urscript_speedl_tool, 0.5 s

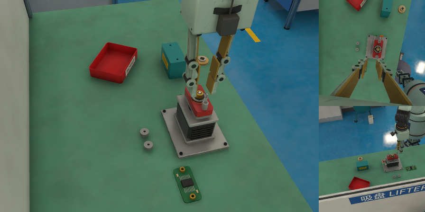R 116 492 536, -1 100 -1, 96 1 27, 35. Base. Camera 732, 3 73 68, 100 -3 0

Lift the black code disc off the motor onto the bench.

speedl(in_tool([0.089, 0.041, 0.082, 0.00, 0.00, 0.00]), a=5)
rq_move(205)
set_base([0.000, 0.000, 0.000])
